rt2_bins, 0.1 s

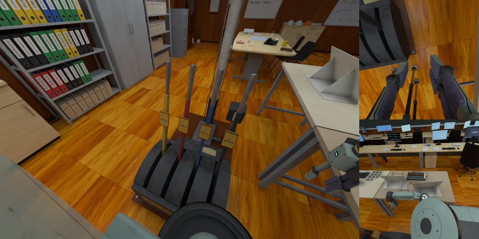R 565 -308 103, -1 1 -100, -18 -98 -1, 40. Base. Camera 230 37 513, 65 32 -68, 44 -90 0

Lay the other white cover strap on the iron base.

0 134 109 126 128 128 133 171 128 128 128
